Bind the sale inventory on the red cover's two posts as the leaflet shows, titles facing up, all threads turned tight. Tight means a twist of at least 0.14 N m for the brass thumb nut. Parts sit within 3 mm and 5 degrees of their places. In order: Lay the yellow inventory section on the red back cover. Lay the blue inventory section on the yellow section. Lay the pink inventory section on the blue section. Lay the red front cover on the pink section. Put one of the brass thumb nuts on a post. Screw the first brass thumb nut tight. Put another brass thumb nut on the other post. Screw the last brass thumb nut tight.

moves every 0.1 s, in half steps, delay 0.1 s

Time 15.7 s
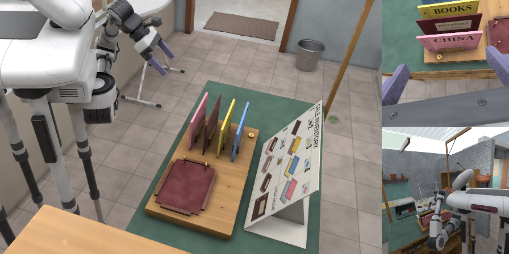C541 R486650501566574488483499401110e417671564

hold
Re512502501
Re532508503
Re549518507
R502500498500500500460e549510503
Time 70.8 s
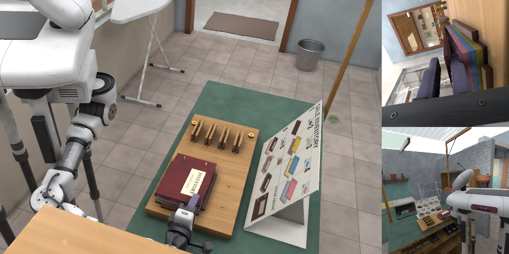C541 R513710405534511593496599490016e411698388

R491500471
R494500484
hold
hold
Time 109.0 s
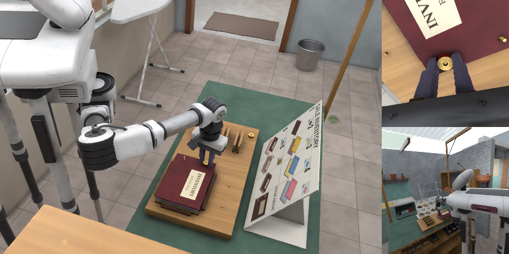C541 R523713445501600500413501549021e449649393

hold
hold
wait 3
R500496500e502506498
R500488502
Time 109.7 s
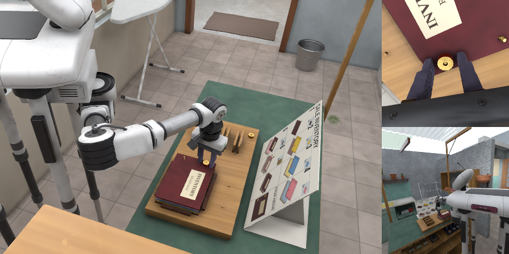C541 R523713445501600500413501549034e449649393

R509478509502488500500
R522472522502468502500
R540476540500440500500
R556488559500412500500
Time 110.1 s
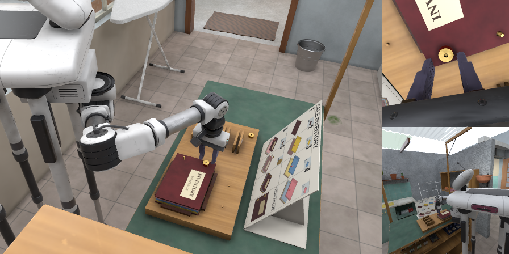C541 R525709447500600501408500540034e452649394

R568496571500396500500
R574500575500388500500
R574502577500386500500
R574502577502386498500
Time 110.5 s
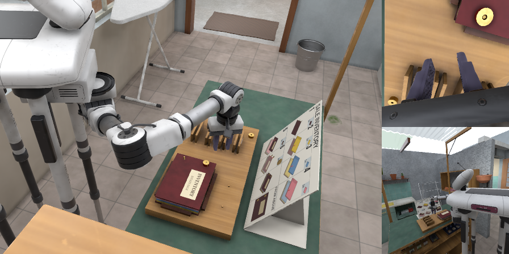C541 R538707461500600500404500472034e471653400

R574500577502386498500
R574500577500384498500
R574500577500386500500
R572504573502390500500
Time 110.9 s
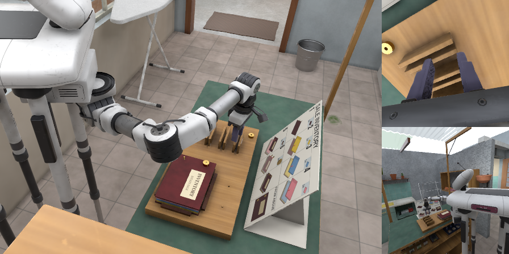C541 R554707477500600500456500410034e490659413

R565510566502400498500
R554518555502414498500
R540518540500436498500
R527516523500458498500
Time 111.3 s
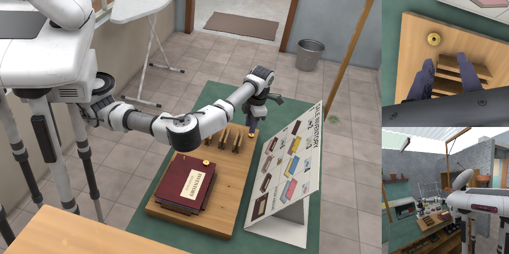C541 R567709491499600500526500403034e503663428

R513510511500478498500
R504506504
hold
R500500500
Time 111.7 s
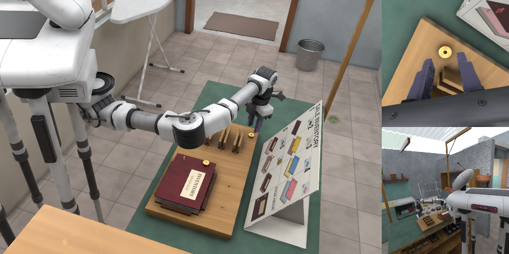C541 R571712494500600500545500411034e505664432

hold
R500504500
R500516500502500500500
R500530500
R498540500e501528494
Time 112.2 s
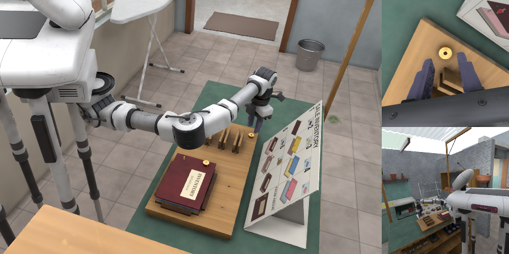C541 R571713494500600500545500411034e505665432

R498540500
R500530500
R500518500
hold
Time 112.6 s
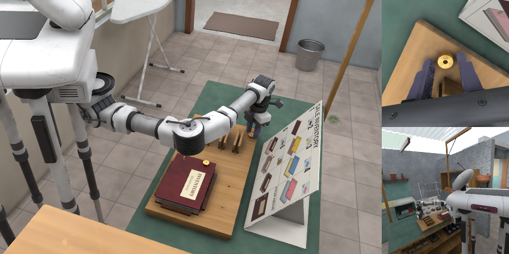C541 R571721494500600501545501411034e505670431

hold
hold
R500500500500500500482
hold
hold
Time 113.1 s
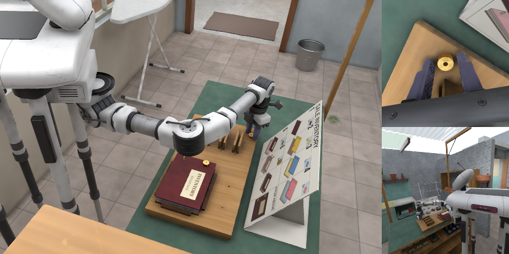C541 R570722494500600501545501411033e505670431

hold
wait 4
R500486500500496500500
R500472500500492500500
R498450498500484498500
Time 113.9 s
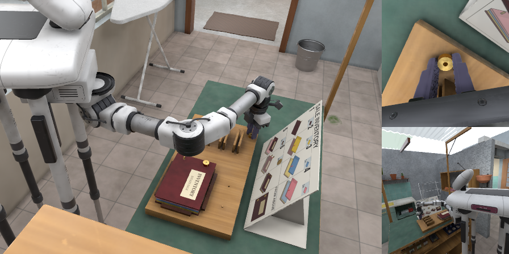C541 R570721494500600501546501411021e505670431

R493438495500476500500
R480440486500454500500
R463452476500432500500
R444472464500412500500
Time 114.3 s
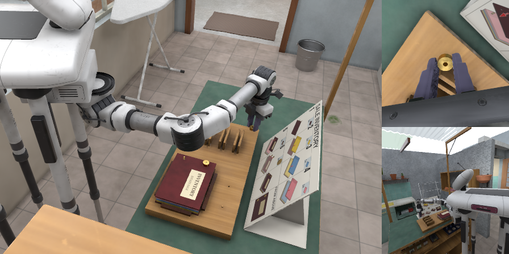C541 R569709493501600501562500422021e504665430

R433484455500396500500e453486436
R425496451500388502500e447488433
R420498450500386502500e445502433
R418502448500386502500e437494434
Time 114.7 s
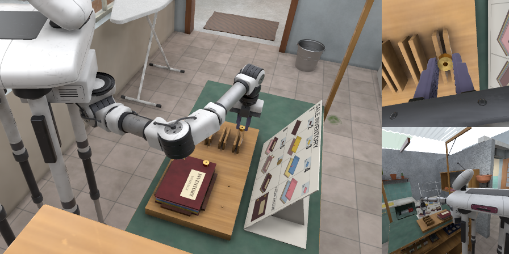C541 R556705484501600501598499481021e495662418

R416504444500386502500e431496435
R416504444498386502500e429502439
R416506446500384502500e424500442
R416506446500384502500e420506444
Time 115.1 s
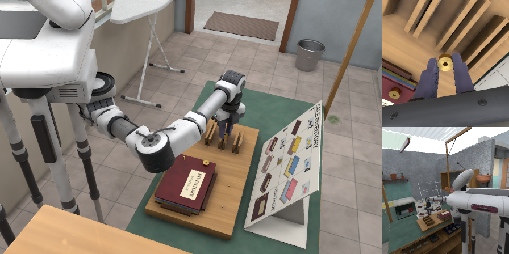C541 R538706473501600501581499559021e481662404

R414504445500386502500e412498449
R416506446500386502500e413510453
R418506448500388502500e407498459
R429506455500400502500e418508466
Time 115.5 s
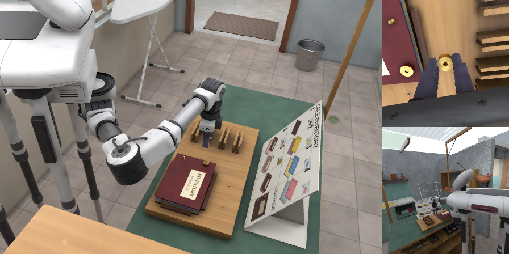C541 R521707462501600501511499599021e463663394

R440506462500414502500e433522473
R461506474500440500500
R478506484500464500500
R491504495500484502500
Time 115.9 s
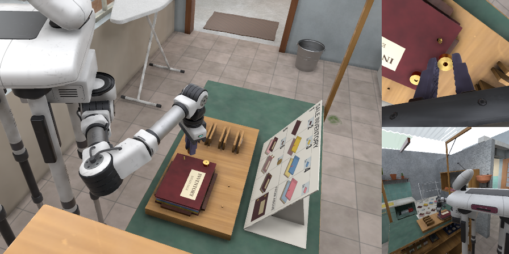C541 R508708455501600501452500588021e449667388

R498502498500494502500
R500500500
hold
hold
R496500498500498498500
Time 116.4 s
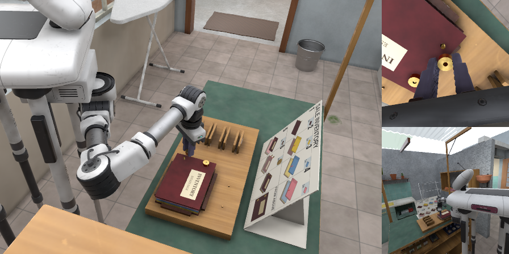C541 R507708454500600501445499584021e448668388

R491502495500494498500
R487506491500492500500
R485508490500490500500
R487508493500490500500
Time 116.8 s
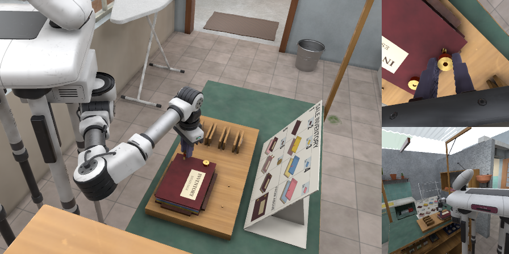C541 R505709453501600501442500581021e446669387

R491508495
R496512498
R500514500
R500512500
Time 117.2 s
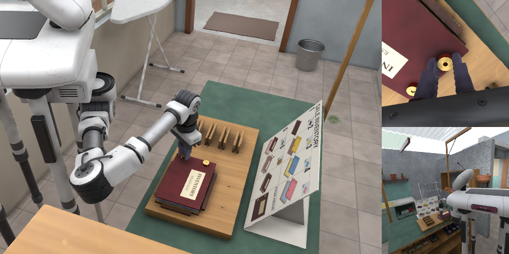C541 R504711452501600501439500579021e443671386

R500508500
hold
hold
R500506500500548500500
R500506500500598500500
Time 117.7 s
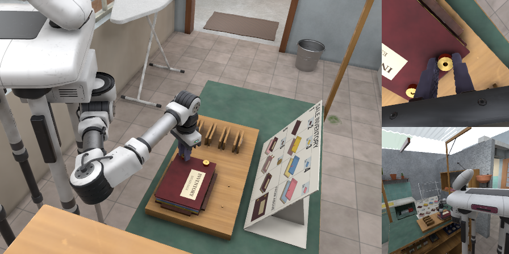C541 R504712452501600501439500579021e443672386

R500506500500622500500
R500504500500624500500e484452506
R500504500500624500500
R500504500500624500500
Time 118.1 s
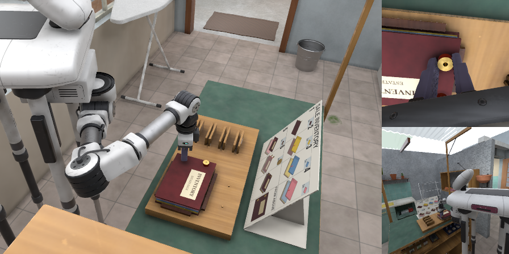C541 R504712452501600500511499599021e441664387

R500504498500626500500
R500504498500626500500
R500504498500626500500
R498504498500624500500e495478507
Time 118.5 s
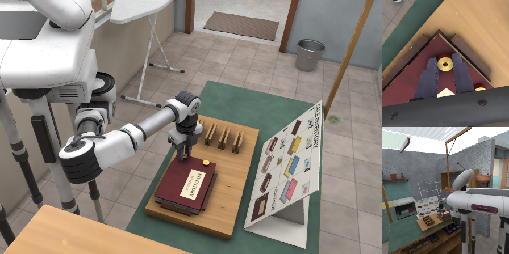C541 R504712452502600500584499555021e438654389

R498504498500624502500e498488504
R498504498500624502500e502502500
R498504498500626500500e496494502
R498504498500624500500e500504500
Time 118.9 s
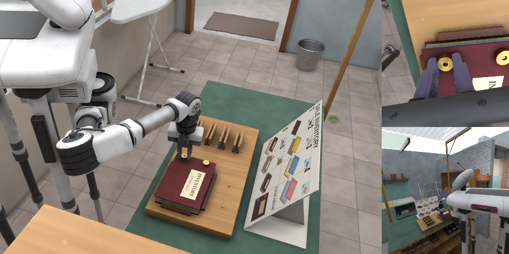C541 R504712452501600500595499470021e437651390

R498504498500624500500e502506500
R498504498500624502500e502504500
R498504500500626502500e500498500
R498504500500626502500e500498500
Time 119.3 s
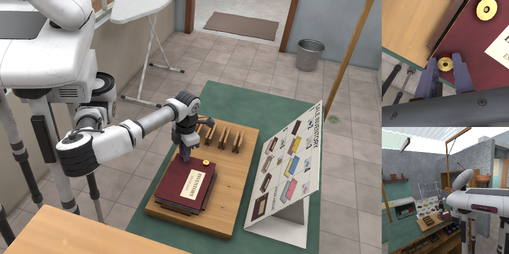C541 R504712452502600500538500407021e437651390

R498504500500624500500e500498500
R498504500500624500500e500500500
R498504500500624502500e502506498
R498504500500626502500e502498502
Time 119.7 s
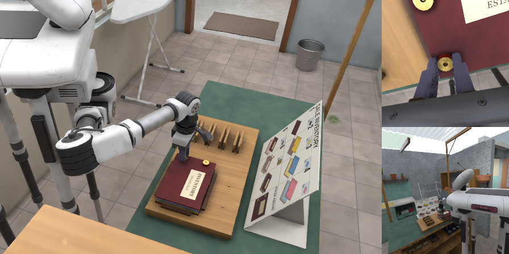C541 R504712452502600500452501412021e437650390

R498502500500626502500e502502500
R498502500500624500500e498496502
R498502500500624500500
R498502500500616500510e493470511
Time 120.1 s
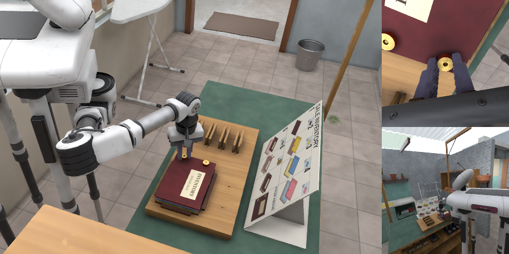C541 R504712452501600500402501482021e437650390

R500502500500576500500
hold
R500502500
hold
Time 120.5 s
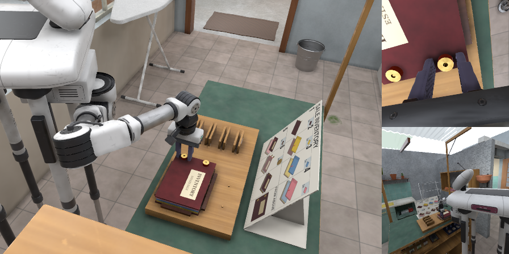C541 R504713452502600500407501536031e436646392

hold
hold
R500500500500452500500e507528489
R500500500500402500500
R500500500500376500500
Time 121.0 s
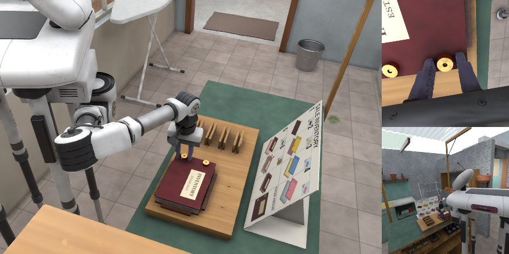C541 R504713452502600500401501515031e436648391

R500500500500374500500
R500500502500374500500
R500500500500376500500e517556490
R502500500498376500500
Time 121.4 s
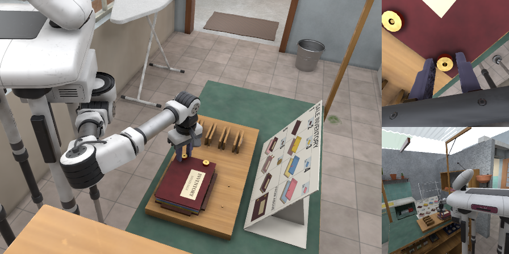C541 R504713452501600501427501432031e439659388

R502500500498374500500
R500500500500374500500e504516498
R500500500500376500500e500508498
R498500500500376500500e500502500
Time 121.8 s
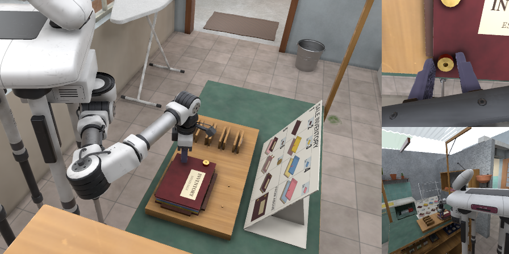C541 R504713452501600500508500400031e442667387

R500500500500374500500e500496502
R500500500500374500500
R500500500500376500500e500500500
R500502500500376500500e500502500
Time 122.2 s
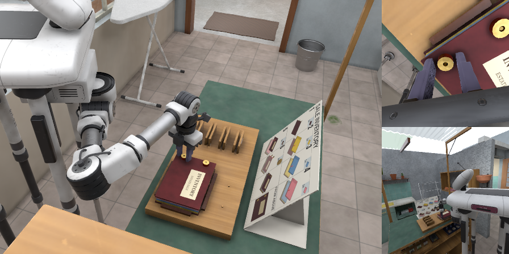C541 R504713452501600500583499444031e442668386

R500500500500374500500e498496500
R500500500500374500500e500502500
R500500500500376500500e502500502
R500500500500376500500e500494502
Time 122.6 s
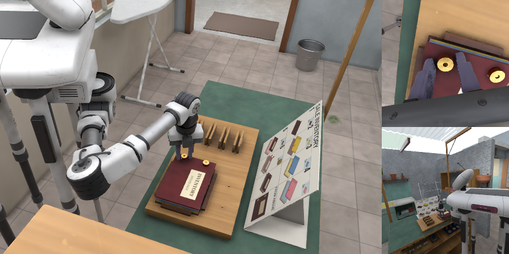C541 R504713452501600500595499530031e442668386

R500500500500374500500
R500500498500374500500e498492502
R500500500500374500500
R500500500498376500500e500488502
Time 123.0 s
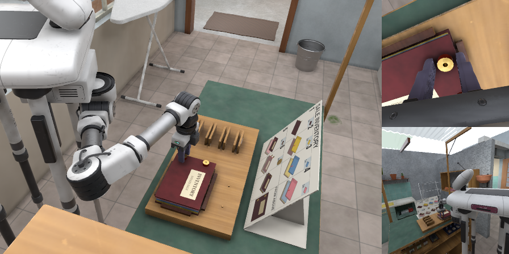C541 R504713452501600501536499593031e442668386

R500500500500384500485e500494502
R500500500500424500500
R500500500500470500500
hold
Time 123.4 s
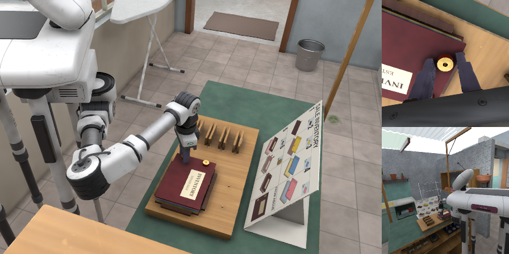C541 R504713452501600501470500595024e442668386

hold
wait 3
R500500500500550500500
R500500500500600500500
R500500500500624500500
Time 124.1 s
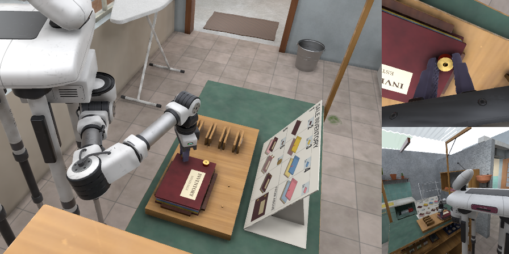C541 R504713452501600500482500598021e441667387

R500500500500624500500
R500500500500624500500e483444512
R500500500500626500500
R500500500500626500500
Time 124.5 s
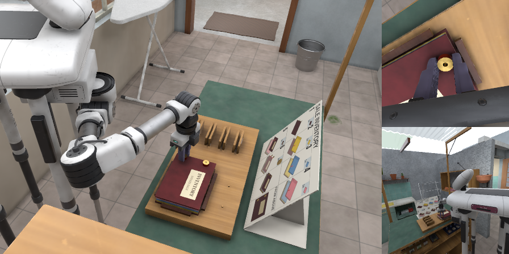C541 R504713452501600500565499576021e438657388

R500500500500624500500e494482505
R500500500500624500500e498492502
R500500500500626500500e502504498
R500500500500626500500e500504498
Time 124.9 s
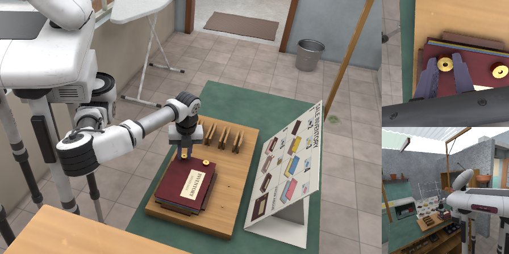C541 R504713452501600500600499497021e437650390

R500500500500626500500e500504498
R500500500500626500500e500500500
R500500500500624500500e500498500
R500500500500624500500e500496502
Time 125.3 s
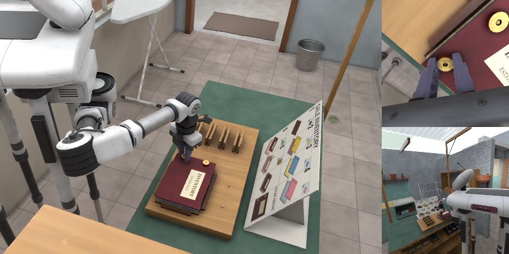C541 R504713452501600500559500420021e437651390

R498500500500626500500e498496502
R498500500500626500500e500506498
R498500500500624500500e498498500
R500500500500624500500e502500500
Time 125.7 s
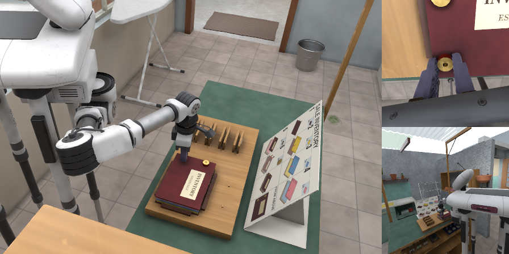C541 R504713452501600500474501403021e437651390

R500500500500626500500e500494502
R500500500500626500500e502506498
R498500500500626500500e496492502
R498500500500626500500e496486504
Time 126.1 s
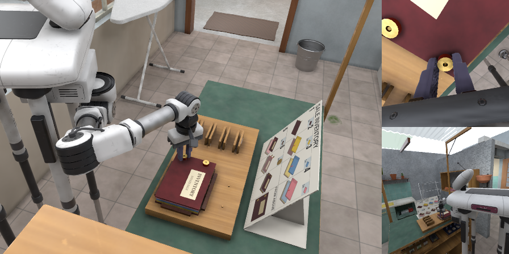C541 R504713452501600500408501460021e437650390

R500500500500616500510e496490502
R500500500500574500500
R500498500500530500500
hold
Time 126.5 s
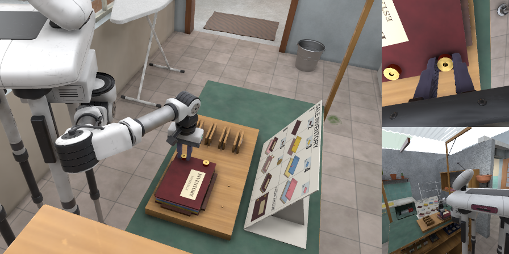C541 R504713452501600500406501534021e436648391

R500500500
hold
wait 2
R500500500500450500500
R500500500500400500500e512552483
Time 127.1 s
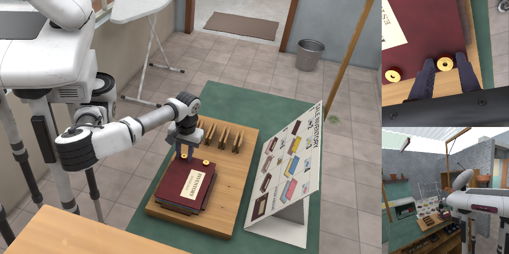C541 R504713452501600500407501536031e436648391

R500500500500376500500
R500500500500376500500
R500500500500376500500
R500500500500374500500
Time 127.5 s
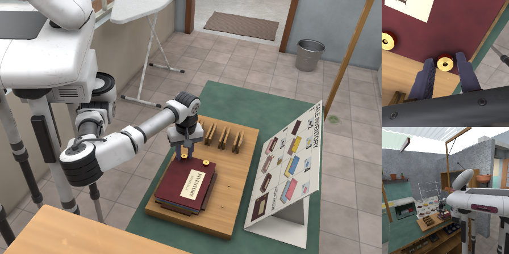C541 R504713452501600500408501460031e439658388

R500500500500374500500
R500500500498374500500
R500500500498376500500e506510499
R500500500500376500500
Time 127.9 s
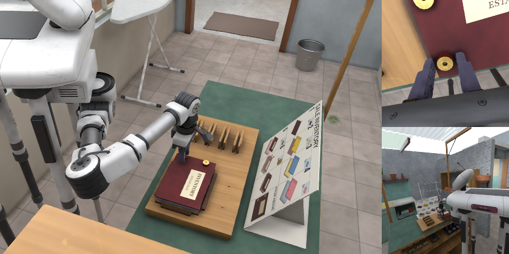C541 R504713452501600500475501403031e442668386

R500500500500376500500e496490500
R500500500500374500500
R500500500500374500500e496490500
R500502500500374500500e500498502
